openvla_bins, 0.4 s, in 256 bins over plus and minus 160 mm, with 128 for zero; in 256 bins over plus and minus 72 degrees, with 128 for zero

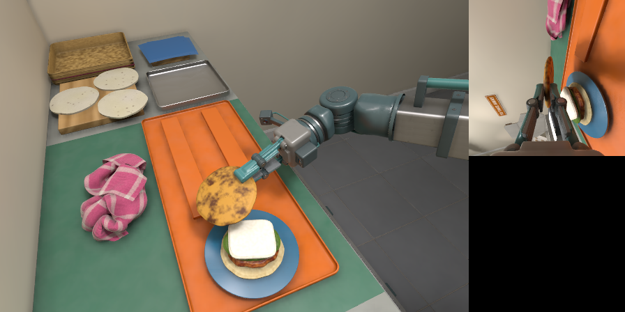R 20 37 506, -80 55 -22, 20 60 77, 11. Camera 498, -2 -71 -71

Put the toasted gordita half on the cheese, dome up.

149 159 110 131 126 122 23
